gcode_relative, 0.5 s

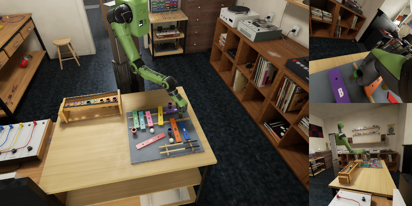R 607 -146 72, 0 0 -100, 100 2 0, 15, tips 15 25 124, 16 65 125, 6 44 72, -10 40 64. Base. Camera 1120 -908 981, -52 52 -68, 73 69 -3

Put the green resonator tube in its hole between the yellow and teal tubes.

G91 G1 X-15.4 Y-24.8 Z49.9 A0.5 B0.0 C-5.1 S0.6
M100 (thumb) 1.3 6.1 -4.5
M100 (index) 0.9 -5.8 -3.9
M100 (middle) 0.1 0.2 -4.6
M100 (ring) 0.0 0.1 -4.3
